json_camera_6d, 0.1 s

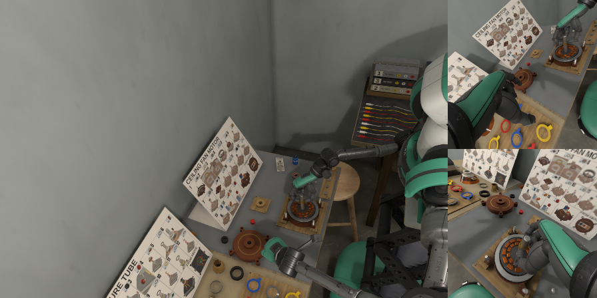R 319 220 1367, 7 93 35, -98 0 21, 8, tips 18 30 106, 18 62 108, 6 44 66, -10 42 59, -22 40 54. L 196 357 1106, 29 62 73, 52 54 -66, 55, tips 15 1 124, 15 -94 125, 6 -43 74, -10 -40 66, -22 -39 59. Base. Camera 1235, -13 -71 -70
{"right": {"position": [0.319, 0.220, 1.367], "rotation": [-0.192, 0.355, -0.915, -0.979, 0.001, 0.205], "gripper": 0.008, "thumb": [0.018, 0.030, 0.106], "index": [0.018, 0.062, 0.108], "middle": [0.006, 0.044, 0.066], "ring": [-0.010, 0.042, 0.059], "little": [-0.022, 0.040, 0.054]}, "left": {"position": [0.196, 0.357, 1.106], "rotation": [0.806, -0.570, 0.160, 0.516, 0.545, -0.661], "gripper": 0.055, "thumb": [0.015, 0.001, 0.124], "index": [0.015, -0.094, 0.125], "middle": [0.006, -0.043, 0.074], "ring": [-0.010, -0.040, 0.066], "little": [-0.022, -0.039, 0.059]}, "base": [0.000, 0.000, 0.000]}

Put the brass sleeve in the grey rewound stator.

{"right": {"position": [0.324, 0.238, 1.384], "rotation": [-0.193, 0.356, -0.915, -0.979, -0.002, 0.206], "gripper": 0.005, "thumb": [0.017, 0.031, 0.106], "index": [0.019, 0.059, 0.106], "middle": [0.006, 0.044, 0.066], "ring": [-0.010, 0.042, 0.059], "little": [-0.022, 0.040, 0.054]}, "left": {"position": [0.196, 0.357, 1.106], "rotation": [0.806, -0.570, 0.160, 0.516, 0.545, -0.661], "gripper": 0.055, "thumb": [0.015, 0.002, 0.125], "index": [0.015, -0.094, 0.125], "middle": [0.006, -0.044, 0.073], "ring": [-0.010, -0.041, 0.065], "little": [-0.021, -0.039, 0.059]}, "base": [0.000, 0.000, 0.000]}
